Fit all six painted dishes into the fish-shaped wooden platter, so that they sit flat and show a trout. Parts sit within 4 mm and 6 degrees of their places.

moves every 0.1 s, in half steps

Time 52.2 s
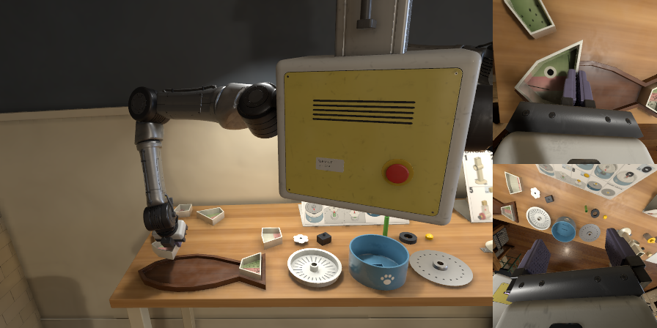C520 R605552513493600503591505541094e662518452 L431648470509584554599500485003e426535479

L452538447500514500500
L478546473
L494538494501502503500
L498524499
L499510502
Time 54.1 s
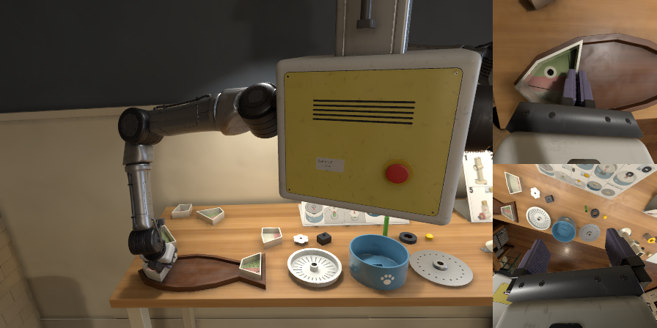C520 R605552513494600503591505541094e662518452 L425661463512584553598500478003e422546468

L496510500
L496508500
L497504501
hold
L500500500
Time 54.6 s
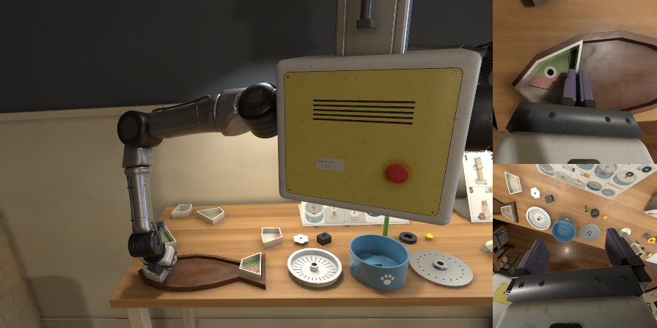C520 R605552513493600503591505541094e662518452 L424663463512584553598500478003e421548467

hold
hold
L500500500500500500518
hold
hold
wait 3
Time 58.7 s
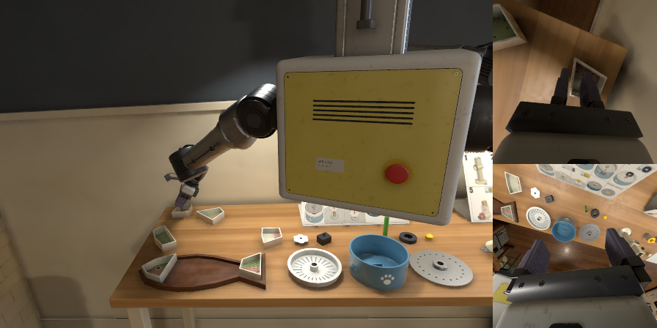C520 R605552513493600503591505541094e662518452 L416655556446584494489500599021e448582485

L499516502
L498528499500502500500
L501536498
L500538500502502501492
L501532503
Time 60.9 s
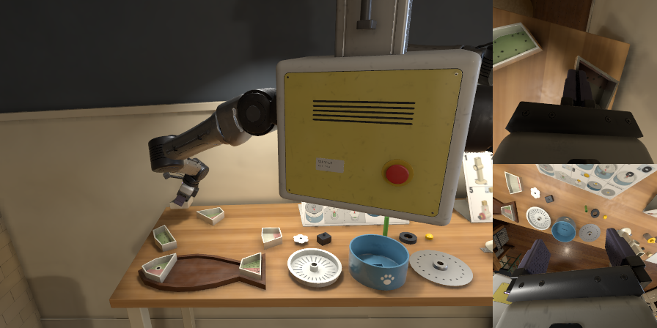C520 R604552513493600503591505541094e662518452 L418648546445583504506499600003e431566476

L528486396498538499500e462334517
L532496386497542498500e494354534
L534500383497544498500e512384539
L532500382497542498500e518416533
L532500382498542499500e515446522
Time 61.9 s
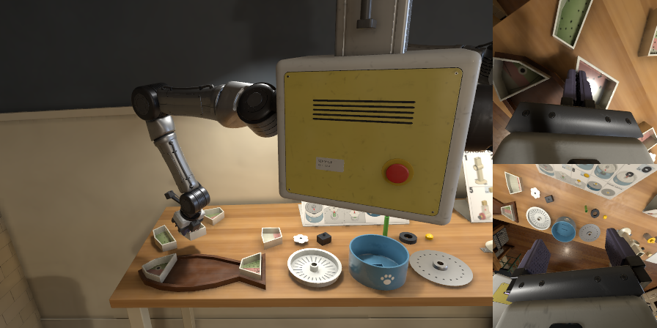C520 R605552513493600503591505541094e662518452 L435646485464584541575500566003e428531483

L533504387500544500500
L533510387500542500500
L535520388500542500500
L528532408500536500500
L516544445498522499500
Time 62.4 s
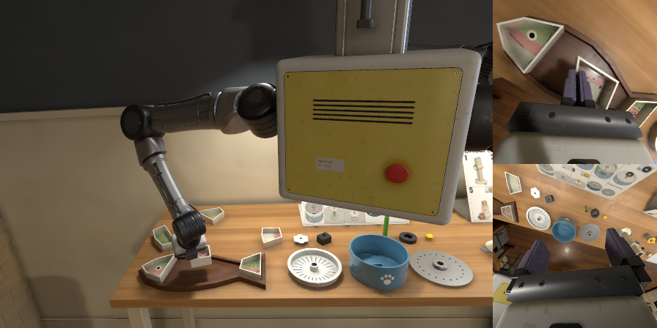C520 R605552513493600503591505541094e662518452 L444651456482584551594500533003e422546469

L506542478498510499500
L502532497
L501518498
L500508500
hold
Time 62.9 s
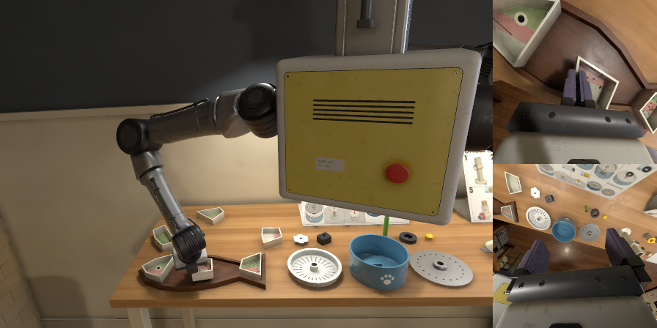C520 R605552513494600503591505541094e662518452 L445658453484584552596500529003e421552463

hold
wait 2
L501500503
L500502507
L499504509503500499500
L500506507
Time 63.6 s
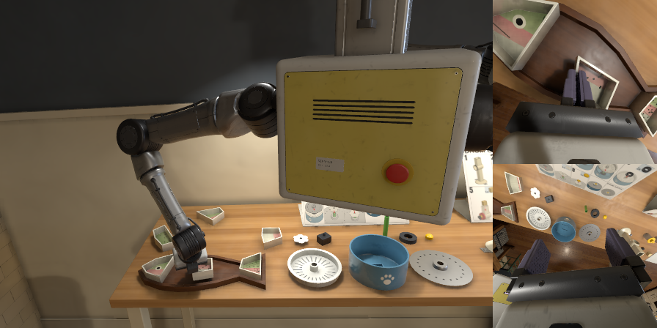C520 R605552513494600503591505541094e662518452 L445659455484584552596500529003e421552464

L501508503
L500510500
L498512499
L500510496
L501508494
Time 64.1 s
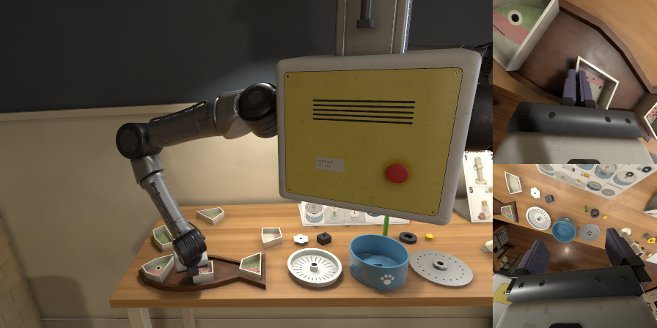C520 R605552513494600503591505541094e662518452 L445662454484584552596500529003e421554462

L501508494
L500506496
L499504497
L500502500
hold
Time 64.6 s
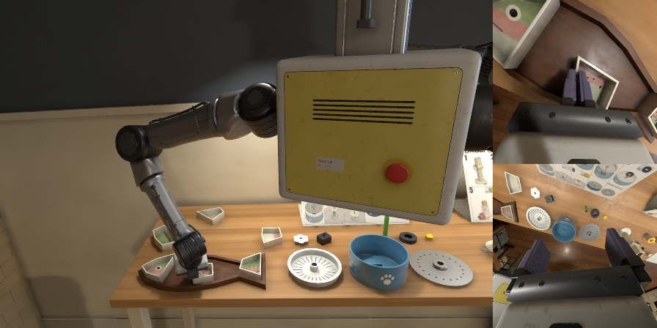C520 R605552513493600503591505541094e662518452 L445663454484584552596500529003e421556460

hold
L500500500500500500518
hold
hold
hold
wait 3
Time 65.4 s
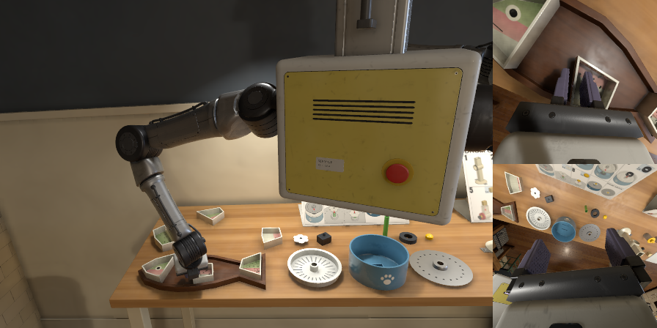C520 R605552513493600503591505541094e662518452 L445663454484584552596500529021e421556460

hold
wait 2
L502480501
L505458503
L525448517500502500500
L550450534498504499500
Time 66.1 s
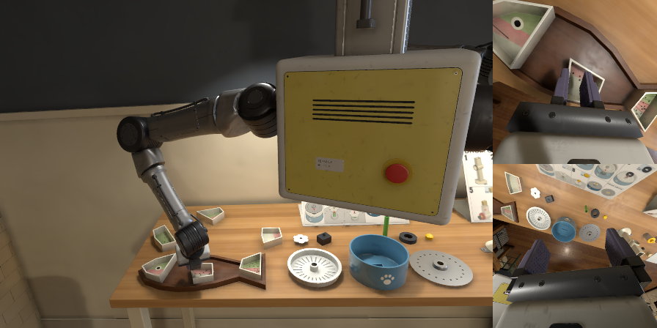C520 R604552513493600503591505541094e662518452 L447656455485584552596500528021e421551465

L576462552498508499500
L591476562500508500500
L601490566500508500500
L602498564498510499500
L601500566498510499500
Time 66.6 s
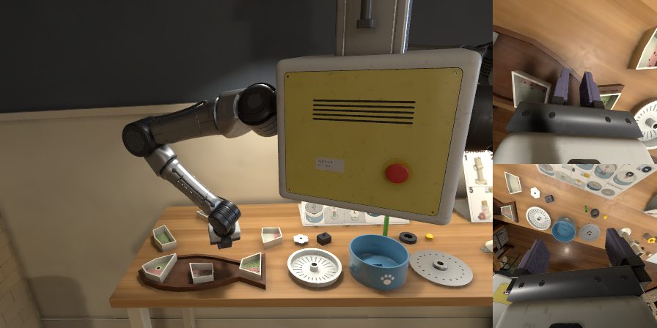C520 R605552513494600503591505541094e662518452 L474650472489585552598500520021e423553468

L601500566500510500500
L601500566500510500500
L599500565498510499500
L601500566498510499500
L601500566498510499500
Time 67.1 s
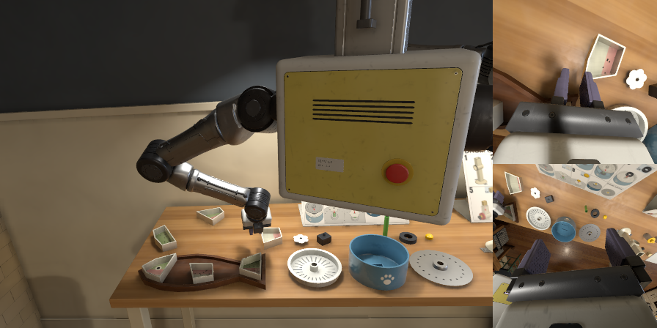C520 R604552513494600503591505541094e662518452 L501650490494585552599500511021e429572467

L601504566498510499500
L595508563500508500500
L577512550500508500500
L556516535
L528518519
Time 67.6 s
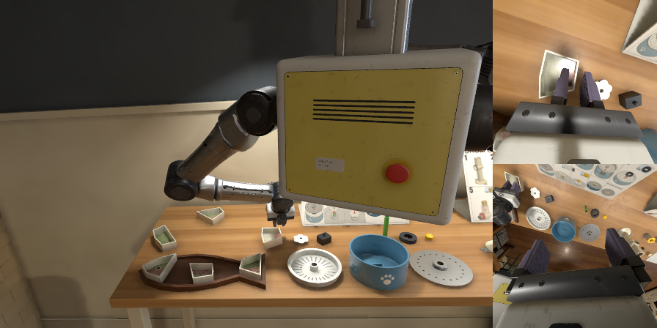C520 R605552513494600503591505541094e662518452 L522653504497586551600500505021e444591470

L510516506
L502510501501502498500
hold
L500500500500500500500
L500500500
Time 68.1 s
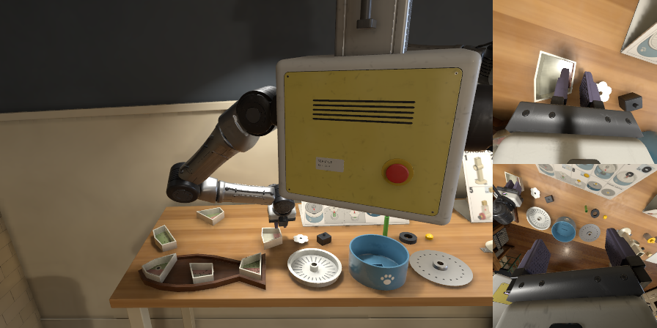C520 R605552513493600503591505541094e662518452 L522655504498586551600500505021e446592470

L500500500
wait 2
L500514500
L500528500
L501538498
L500540500500500500492
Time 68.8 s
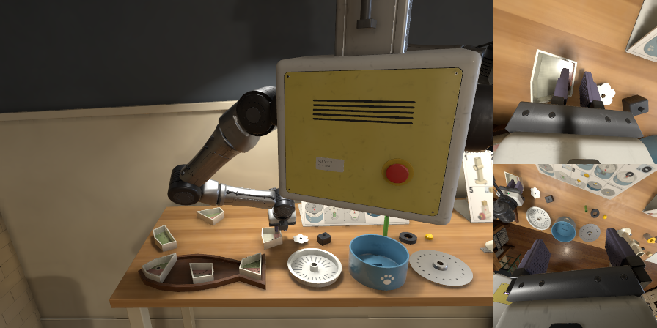C520 R605552513494600503591505541094e662518452 L522660504498586551600500505021e447594469

L500532500
L500522500
hold
hold
L500500500
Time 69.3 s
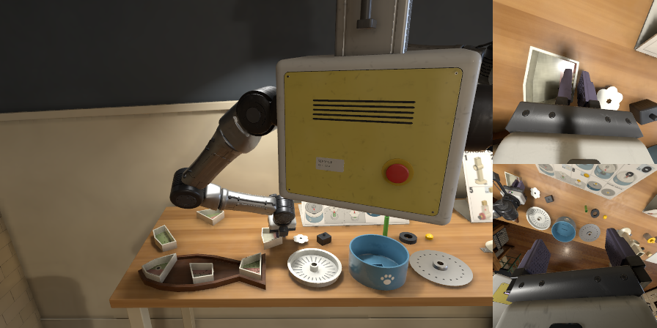C520 R605552513494600503591505541094e662518452 L522665504498586551600500505013e448596468

L500500500500500500486
hold
hold
hold
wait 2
L500480500
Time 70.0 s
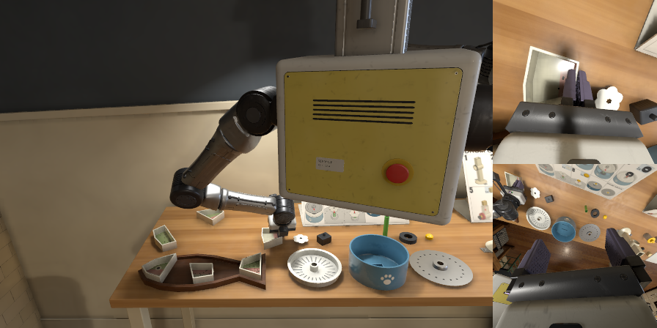C520 R605552513494600503591505541094e662518452 L522665504498586551600500505003e448596468

L498456499500498500500
L484436495500492500500
L466428487500486500500
L435440473500472500500
L409456461499460502500
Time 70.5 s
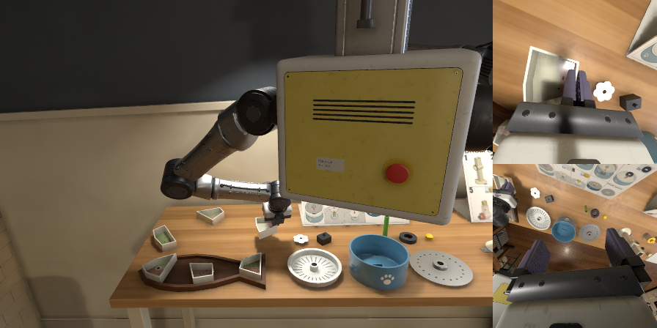C520 R605552513493600503591505541094e662518452 L515650501492586551599499517003e441587469

L396474453501454503500
L391488452502450501500
L389496451500450500500
L390500450499450502500
L390500450499450502500
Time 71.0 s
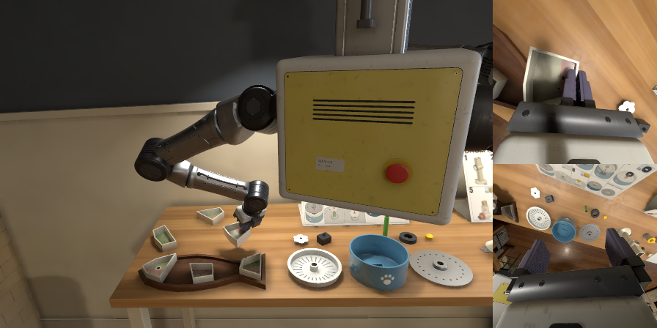C520 R604552513493600503591505541094e662518452 L486646488471586542582500558003e427569466

L390500450499450502500
L390500450499450502500
L393500449500450500500
L393500449500448500500
L393502449499448502500
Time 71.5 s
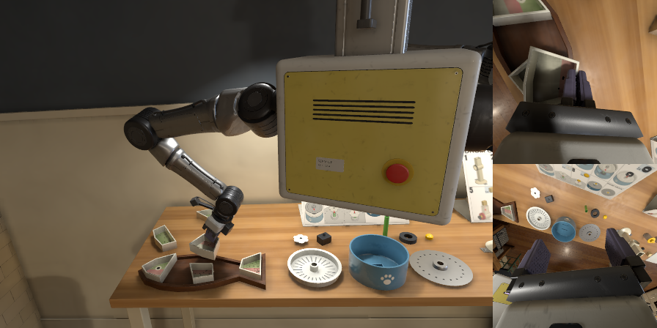C520 R605552513493600503591505541094e662518452 L457647474455586524546499589003e424546473

L393508449499450502500
L398514449500452500500
L421522461498462499500
L446526473497474501500
L474524485
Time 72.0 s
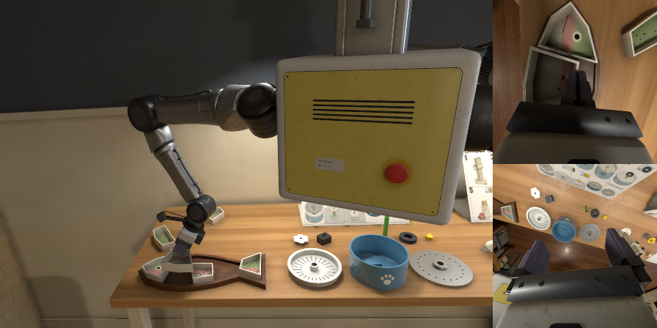C520 R604552513493600503591505541094e662518452 L434651463449586505510500599003e426538478

L492518493500496500500
L498510499
hold
hold
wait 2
L502500501
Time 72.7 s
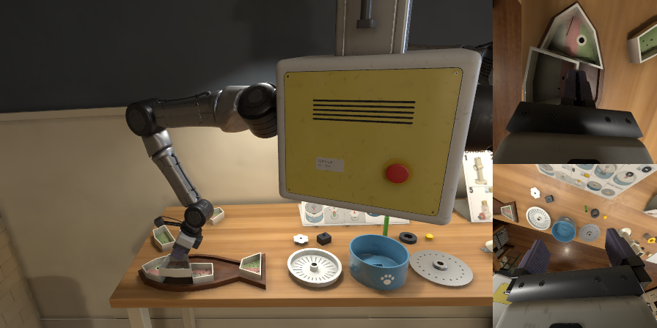C520 R605552513494600503591505541094e662518452 L432654462449586505509500600003e425540476

L501504503
L499506502
L500508500
L500510500
L500510500
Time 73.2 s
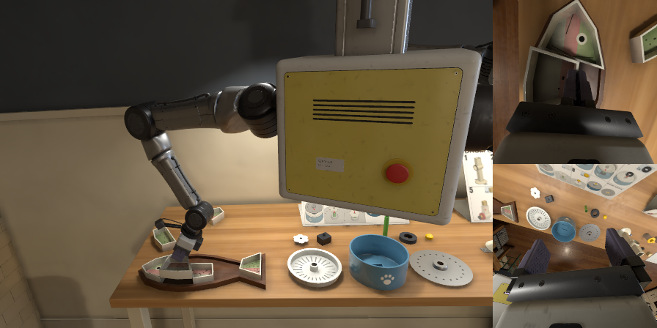C520 R605552513494600503591505541094e662518452 L432656463449586505509500600003e424542475

L500510500
L500510500
L500512500
L500512500
L500510500
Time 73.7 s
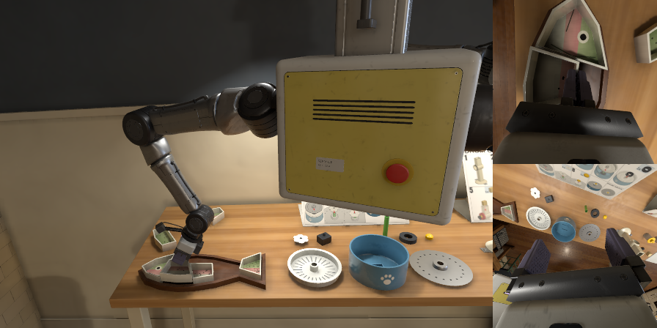C520 R605552513494600503591505541094e662518452 L432660463449586505509500600003e423546472

L500510500
L500510500
L500510500
L500510500
L500508500
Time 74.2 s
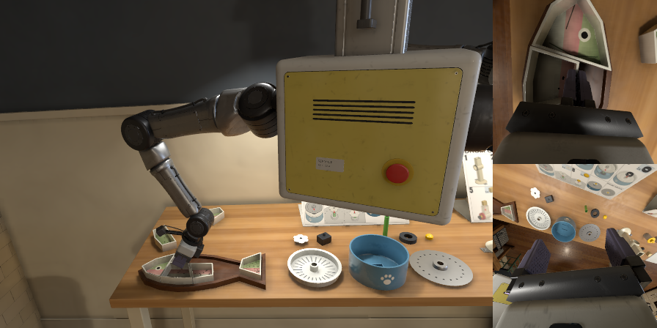C520 R605552513494600503591505541094e662518452 L432662463449586505509500600003e423548469

L500506500
L500504500
hold
hold
L500500500500500500518
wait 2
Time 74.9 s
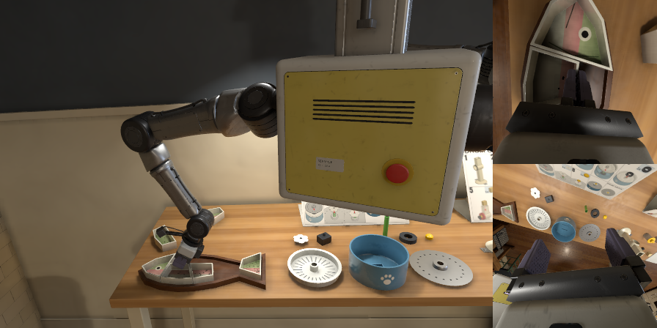C520 R605552513493600503591505541094e662518452 L432663463449586504509500600006e423549469

hold
hold
hold
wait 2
L500478500
L497456505500498500500
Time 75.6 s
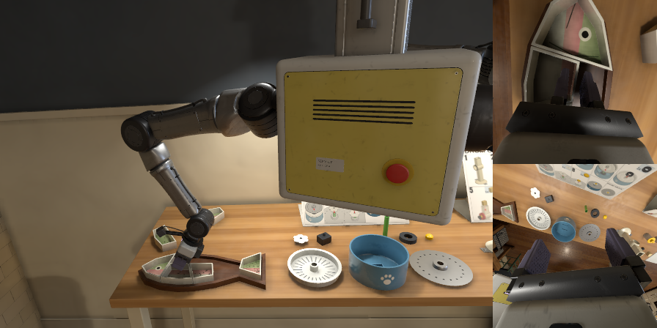C520 R605552513494600503591505541094e662518452 L432661462449586504509500600021e423548470

L482446531502488501500
L466448559500478500500
L452462583499468502500
L441478600499460502500e530452548
L439490604500458500500e521470531
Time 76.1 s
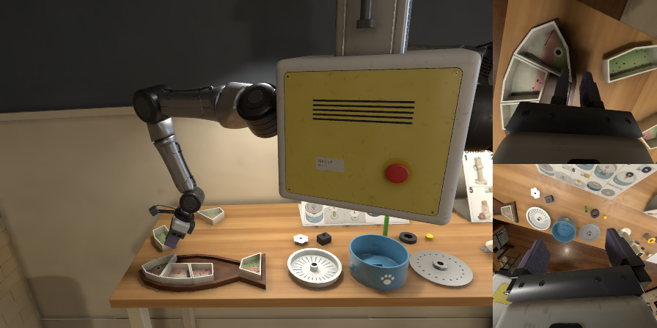C520 R604552513494600503591505541094e662518452 L422650479448585492486500599021e430531485

L439496608500458500500e507494511
L439500608499458502500
L441502605500458500500
L449502591500464500500
L456504579500468500500
